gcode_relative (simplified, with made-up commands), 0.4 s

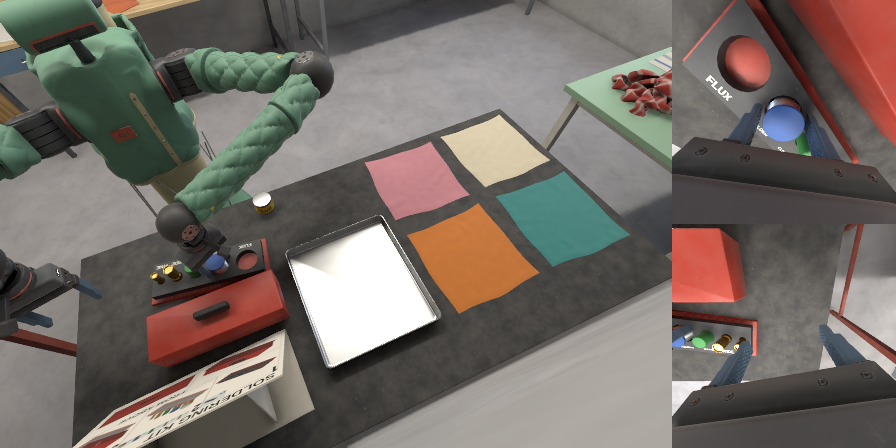R 729 -270 184, 0 0 -100, 0 -100 0, 93. L 733 11 50, 0 0 -100, 34 -94 0, 59. Base. Camera 1252 117 805, -48 25 -84, 57 82 -8

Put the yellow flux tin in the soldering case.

T2 G91 G1 X0.0 Y0.3 Z23.5
